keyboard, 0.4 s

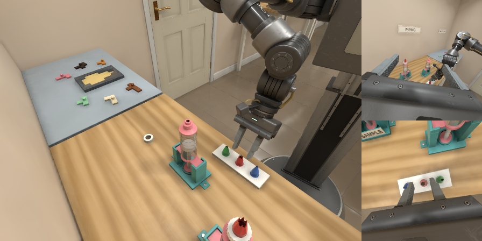R 161 457 368, -32 91 -28, -66 0 75, 40. L 457 78 174, -99 7 15, 16 9 98, 110. Base. Camera 536, -4 67 74, 100 6 0

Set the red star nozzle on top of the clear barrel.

R> f5
